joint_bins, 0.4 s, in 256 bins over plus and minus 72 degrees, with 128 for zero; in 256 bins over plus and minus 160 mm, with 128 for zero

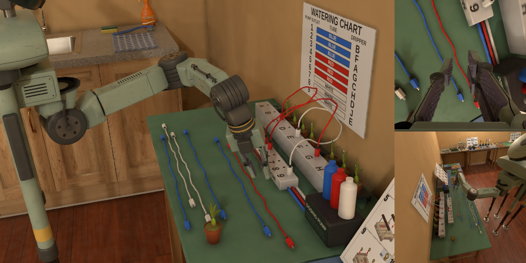R joints -6 102 82 101 -84 -100 30, 653 -346 112, 33 4 -94, 79 -56 26, 24. Torso joints 602. Base. Camera 133 -1215 720, 34 83 -44, 91 -41 -6

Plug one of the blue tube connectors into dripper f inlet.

146 123 127 106 119 129 109 51 129 128 128 128
